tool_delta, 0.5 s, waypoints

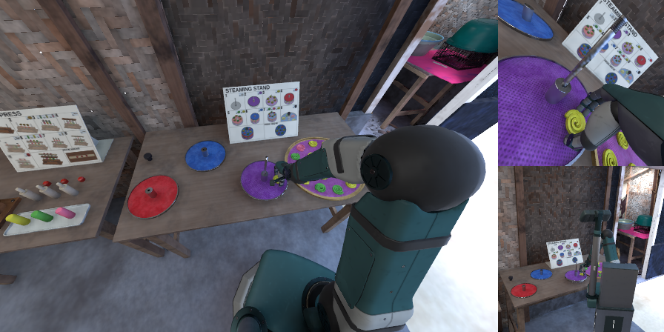R 140 657 426, 0 100 0, -11 0 99, 49, tips 15 14 125, 22 77 125, 4 77 125. Base. Head 24 53. Camera 709, 0 80 60, 100 0 0

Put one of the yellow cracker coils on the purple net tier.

R502496499500500500485t501510499i500492499m500496499 B500500500
